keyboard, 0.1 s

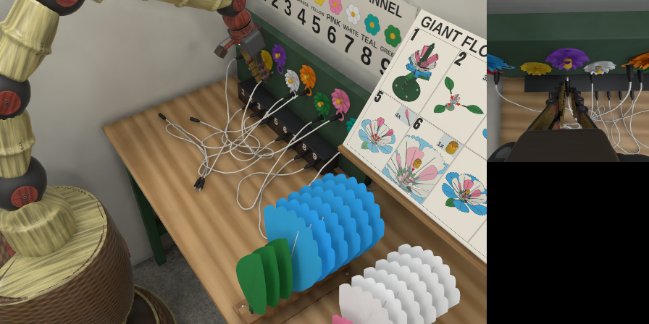R 31 742 1097, 30 93 20, 56 -1 -83, 10. Camera 919, -3 71 71, 100 4 0

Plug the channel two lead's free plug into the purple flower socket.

> d4 f1 w3 x2
